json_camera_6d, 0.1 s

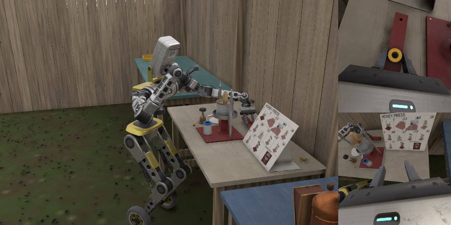R 179 -108 1846, 69 50 52, 43 29 -85, 52. L 594 75 2454, 10 91 -40, -99 6 -11, 40. Base. Camera 946, -3 -94 -33
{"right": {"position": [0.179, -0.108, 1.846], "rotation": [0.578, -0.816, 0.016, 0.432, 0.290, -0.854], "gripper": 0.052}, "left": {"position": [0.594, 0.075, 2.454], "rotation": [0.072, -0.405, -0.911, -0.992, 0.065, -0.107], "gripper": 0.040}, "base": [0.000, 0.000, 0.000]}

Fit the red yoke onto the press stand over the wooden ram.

{"right": {"position": [0.178, -0.108, 1.846], "rotation": [0.577, -0.817, 0.015, 0.432, 0.289, -0.854], "gripper": 0.052}, "left": {"position": [0.579, 0.032, 2.427], "rotation": [0.074, -0.412, -0.908, -0.991, 0.072, -0.114], "gripper": 0.000}, "base": [0.000, 0.000, 0.000]}
